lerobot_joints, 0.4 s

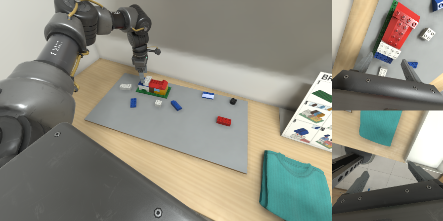R joints 160 65 -135 143 -84 32 121, 313 -409 284, 0 0 -100, 61 -79 0, 110. L joints 102 42 -123 62 -72 20 -131, 601 488 108, 0 -1 -100, -88 -48 0, 79. Torso joints 736. Base. Head 32 51. Camera 115 40 607, 53 33 -78, 53 -85 0
{"right_j1.pos": 160.0, "right_j2.pos": 64.8, "right_j3.pos": -134.8, "right_j4.pos": 142.5, "right_j5.pos": -83.6, "right_j6.pos": 32.1, "right_j7.pos": 120.8, "right_grip.pos": 100, "left_j1.pos": 101.9, "left_j2.pos": 41.9, "left_j3.pos": -122.6, "left_j4.pos": 61.8, "left_j5.pos": -71.9, "left_j6.pos": 19.6, "left_j7.pos": -130.9, "left_grip.pos": 72, "t1.pos": 736.5, "forward.pos": 0.0, "left.pos": 0.0, "turn_left.pos": 0.0, "pan.pos": 32.0, "tilt.pos": 51.1}

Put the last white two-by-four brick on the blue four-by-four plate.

{"right_j1.pos": 159.9, "right_j2.pos": 64.8, "right_j3.pos": -134.8, "right_j4.pos": 142.5, "right_j5.pos": -83.5, "right_j6.pos": 32.1, "right_j7.pos": 120.8, "right_grip.pos": 100, "left_j1.pos": 100.7, "left_j2.pos": 46.2, "left_j3.pos": -119.3, "left_j4.pos": 62.3, "left_j5.pos": -73.7, "left_j6.pos": 16.7, "left_j7.pos": -115.8, "left_grip.pos": 72, "t1.pos": 736.5, "forward.pos": 0.0, "left.pos": 0.0, "turn_left.pos": 0.0, "pan.pos": 32.0, "tilt.pos": 51.0}
